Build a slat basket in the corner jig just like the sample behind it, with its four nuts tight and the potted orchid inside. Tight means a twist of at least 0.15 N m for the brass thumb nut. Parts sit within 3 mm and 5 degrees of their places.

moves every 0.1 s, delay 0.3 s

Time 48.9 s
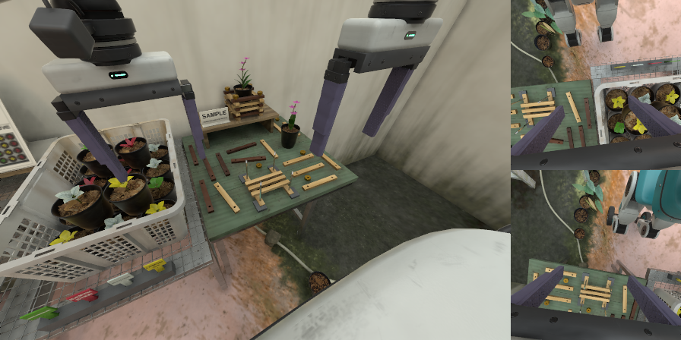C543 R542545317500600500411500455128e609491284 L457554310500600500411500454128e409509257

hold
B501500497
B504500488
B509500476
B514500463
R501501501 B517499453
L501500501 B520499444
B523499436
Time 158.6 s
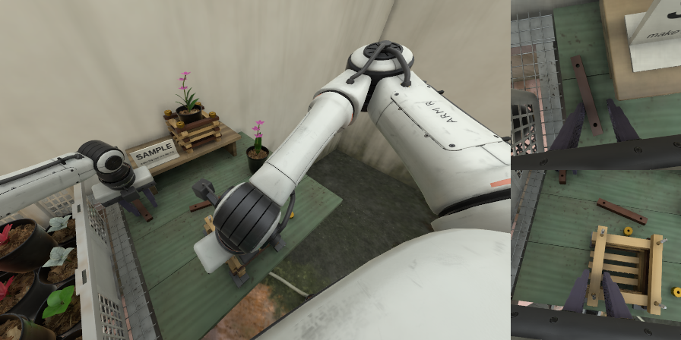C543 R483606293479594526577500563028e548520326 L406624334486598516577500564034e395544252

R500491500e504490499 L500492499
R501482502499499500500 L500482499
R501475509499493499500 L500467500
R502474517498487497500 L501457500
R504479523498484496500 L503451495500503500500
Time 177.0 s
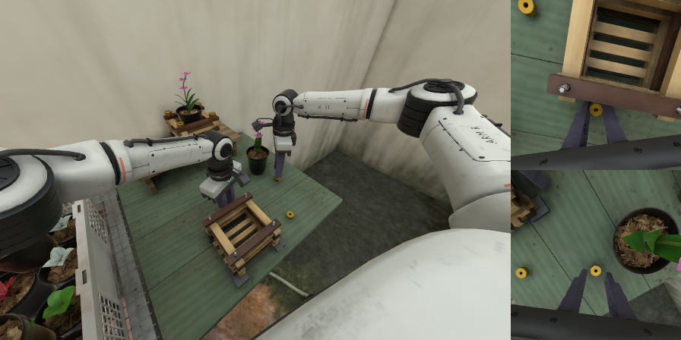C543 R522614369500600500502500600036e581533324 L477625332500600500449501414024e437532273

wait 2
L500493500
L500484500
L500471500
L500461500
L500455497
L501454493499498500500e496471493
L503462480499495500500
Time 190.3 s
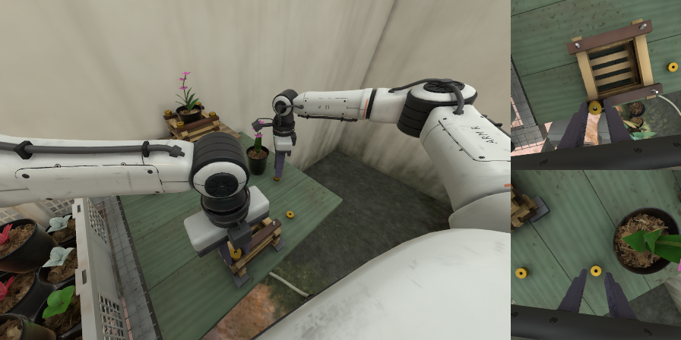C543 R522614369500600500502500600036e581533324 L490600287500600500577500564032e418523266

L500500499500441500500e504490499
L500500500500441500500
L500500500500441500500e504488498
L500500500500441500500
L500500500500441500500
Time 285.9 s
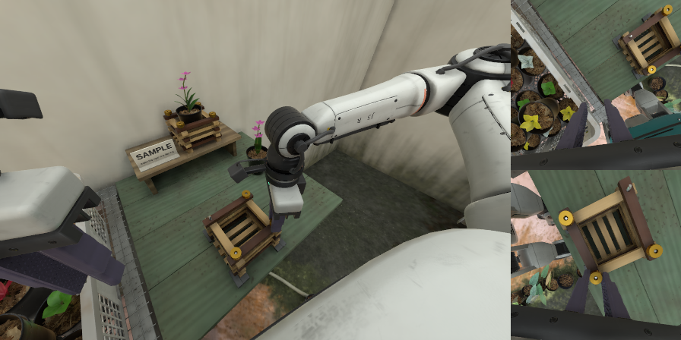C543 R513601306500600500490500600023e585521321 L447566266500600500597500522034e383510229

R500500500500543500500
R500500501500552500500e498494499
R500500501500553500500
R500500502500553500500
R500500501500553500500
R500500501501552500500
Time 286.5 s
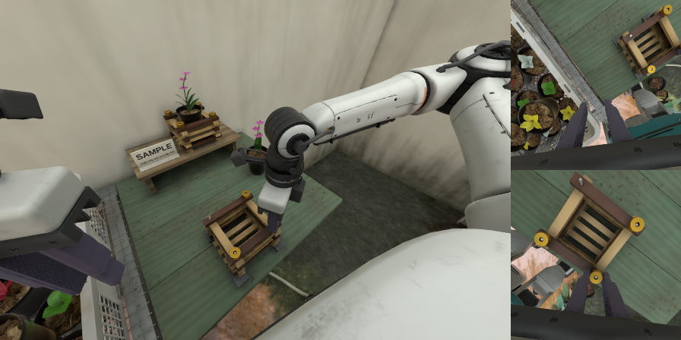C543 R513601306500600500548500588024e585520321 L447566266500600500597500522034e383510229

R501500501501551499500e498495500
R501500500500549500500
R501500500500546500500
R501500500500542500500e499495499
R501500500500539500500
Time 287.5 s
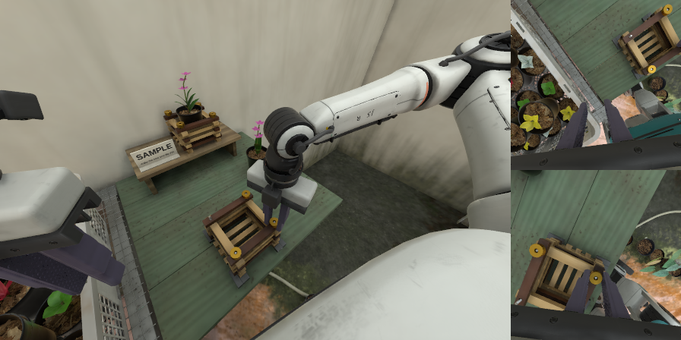C543 R512601306500600501580500441024e584517320 L447566266500600500597500522034e383510229

R501500499500506500500
hold
hold
R501500499499500500515
R501500499499500500511
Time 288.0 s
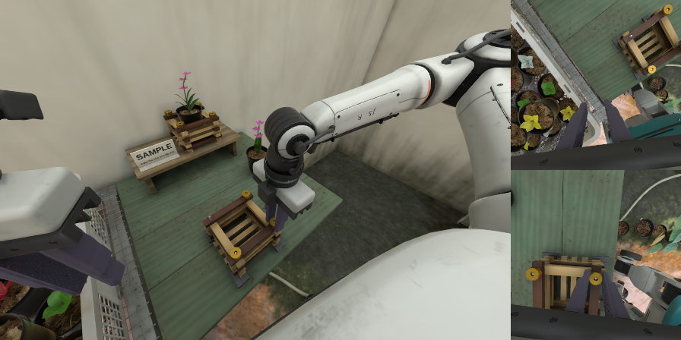C543 R512601306500600501557501418024e584516320 L447566266500600500597500522034e383510229

hold
R500500499500499499500
hold
hold
hold
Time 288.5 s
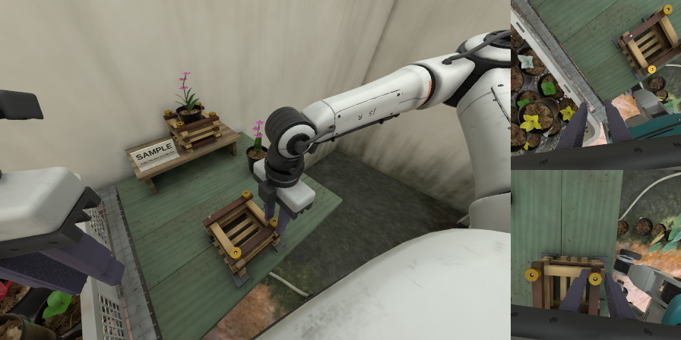C543 R513601306500600500557500418035e585516320 L447566266500600500597500522034e383510229

hold
R500500500500476500503
R500500500500453500500
R501500501500445500500e502503500
R500500501500444500500
R500500500500443500494
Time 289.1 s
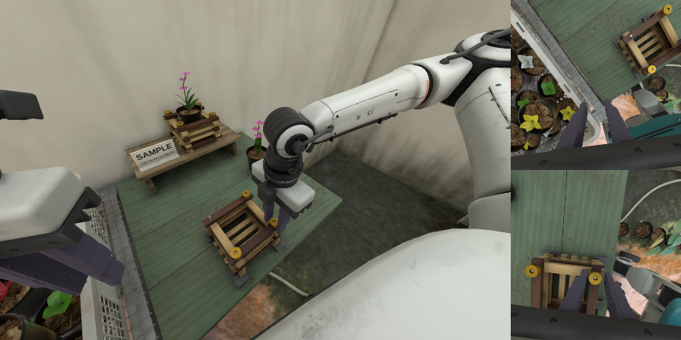C543 R512601306500600500569500427035e584516320 L447566266500600500597500522034e383510229

R500500500500443500500e501502500
R500500500500444500500
R500499500500444500504
R500500500500444500500
R500500500500444500500e500502500
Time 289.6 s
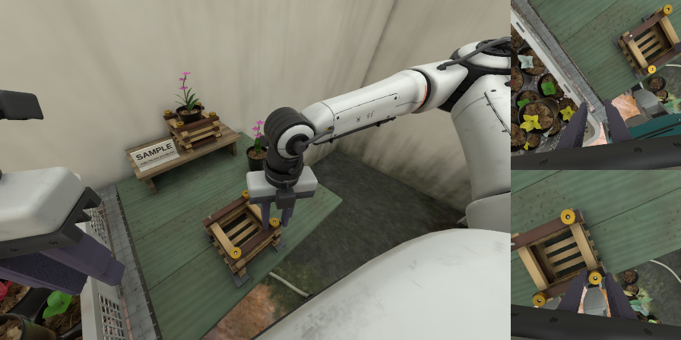C543 R513601306500600500597500525038e585518321 L447566266500600500597500522034e383510229

R500500500500443500500
R500500500500447500468
R500500500500465500500
R500500500500483500500
hold
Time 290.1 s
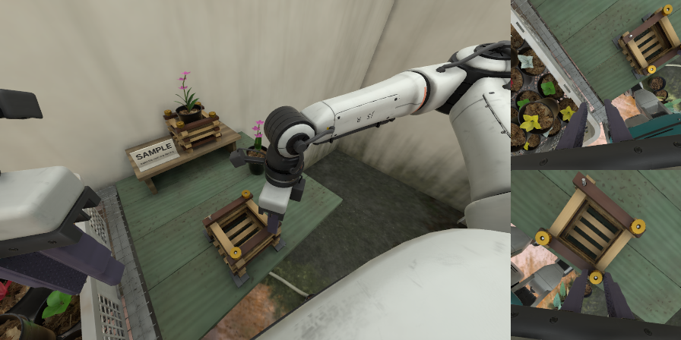C543 R513600306500600501525499597032e585520321 L447566266500600500597500522034e383510229

hold
hold
R500500499500521500500e498496500
R500500499500542500500
R500500501500551500500e499495499
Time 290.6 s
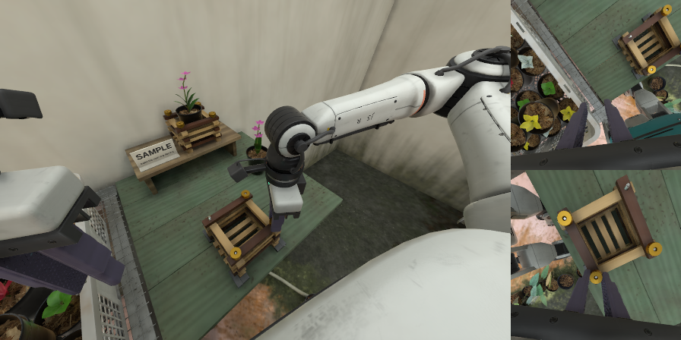C543 R513600306500600501492499600024e585521321 L447566266500600500597500522034e383510229

R500500501500552500500
R500500502500552500500
R500500501500552500500e500495499
R500500501501552500500
R500500501501551500500
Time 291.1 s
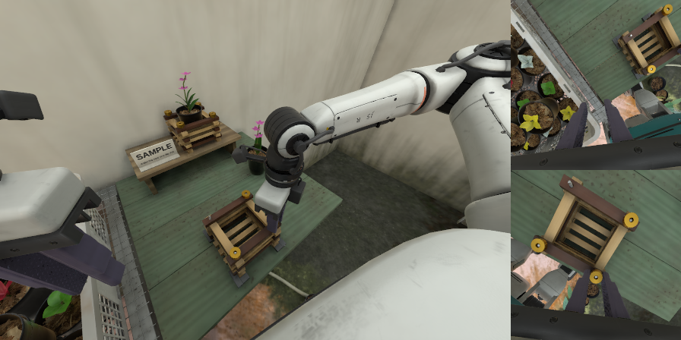C543 R513600305500600500557500582024e585520321 L447566266500600500597500522034e383510229

R500500501500549500500
R501500501500546500500e499496499
R501500500500542500500
R501500499500539500500
R501500500500536500500
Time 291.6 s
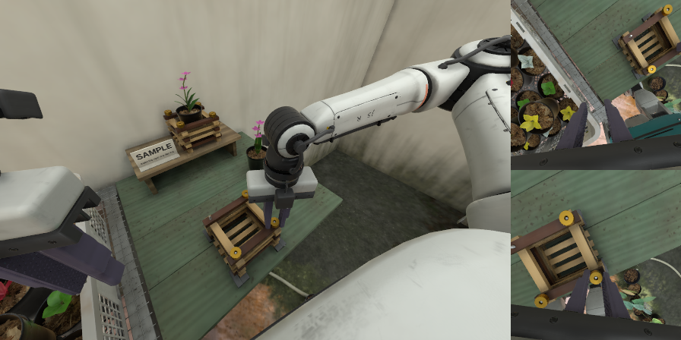C543 R512600306500600500600500501024e585518321 L447566266500600500597500522034e383510229

R501500500500533500500
R501500499499531500500e499496499
R501500499499527500500
R501500500500517499500
hold
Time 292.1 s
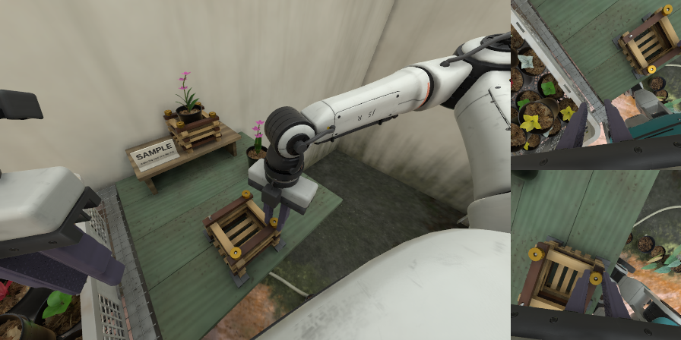C543 R512601306500600501577501436024e585517320 L447566266500600500597500522034e383510229

hold
hold
R500500499500500500514
R500500499500500500511
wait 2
R500500500
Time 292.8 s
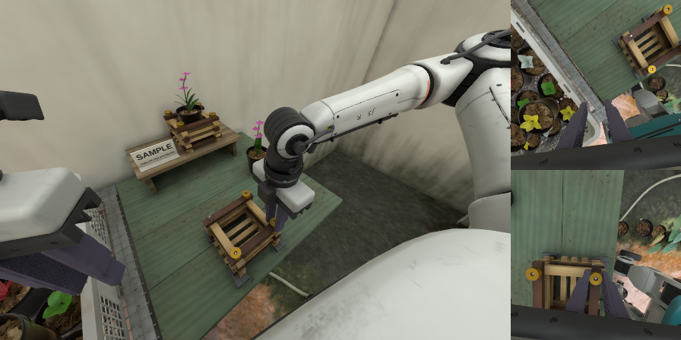C543 R512601306500600501558500418024e584516320 L447566266500600500597500522034e383510229

hold
hold
hold
R500500500500476500497
R500500500500452500500
R500500500500444500500e501502500
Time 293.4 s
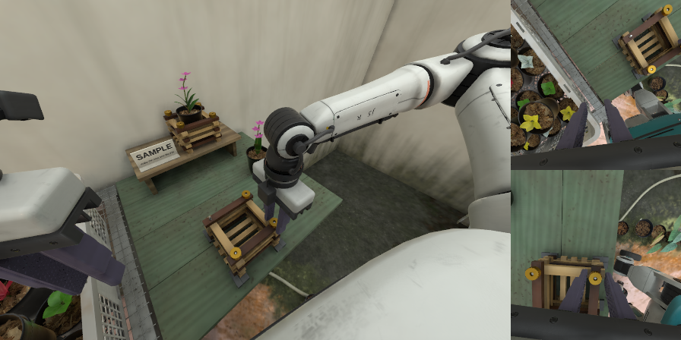C543 R513601306500600501558500418035e584516320 L447566266500600500597500522034e383510229

R500500500500444500500
R500500500500444500500
R500500501500444500500
R500500501500444500500e500501500
R500500500500444500500
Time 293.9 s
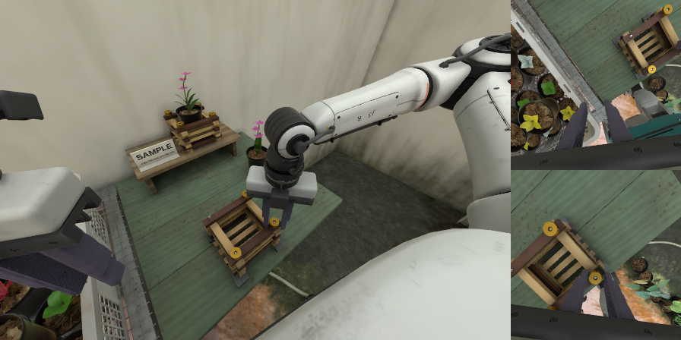C543 R513601306500600500600500493032e585518320 L447566266500600500597500522034e383510229

R500500500500443500500
R500500500500443500500
R500500500500444500500e499501500
R500500500500447500468
R500500500500464500500
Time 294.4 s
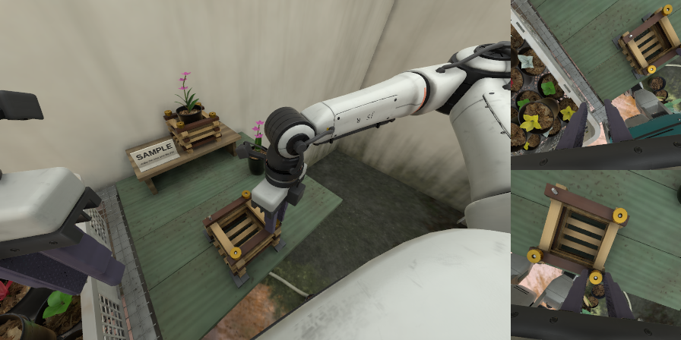C543 R513601306500600500554500584032e585520321 L447566266500600500597500522034e383510229

R500500500500484500500
R500500500500495500500
hold
hold
hold
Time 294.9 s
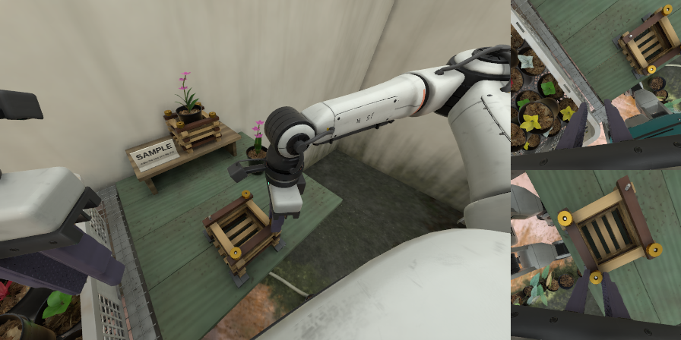C543 R512601306500600500491500600024e585521321 L447566266500600500597500522034e383510229

hold
R500500500500521500500
R500500500500543500500e499495499
R500500500500552500500
R500500501500553500500
R500500501500552500500
R500500501500551500500e499495499
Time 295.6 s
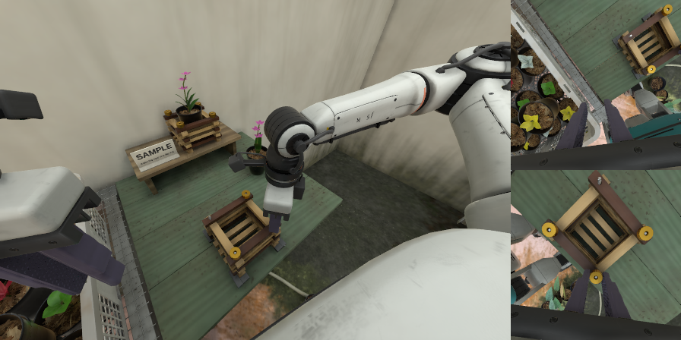C543 R513600306500600500531500595024e585520321 L447566266500600500597500522034e383510229

R500500501500552500500
R501500501500552500500
R501500501500549500500
R501500500500546500500
R501500500500542499500e497495500
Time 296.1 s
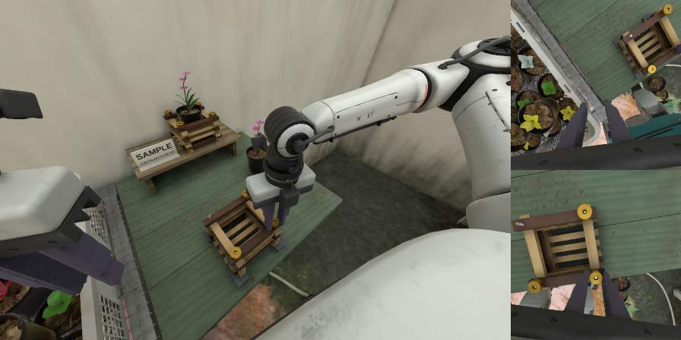C543 R512601306500600500596500528025e585518321 L447566266500600500597500522034e383510229

R501500500500539499500
R501500500500536499500
R501500499500533500500
R501500499500530500500e500496499
R501500500500527500500
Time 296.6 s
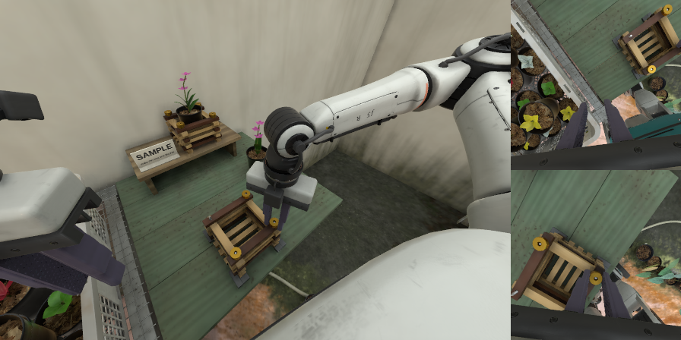C543 R512601306500600500587500450024e584517320 L447566266500600500597500522034e383510229

R501500499500517499500
hold
hold
hold
R500500499499500500514
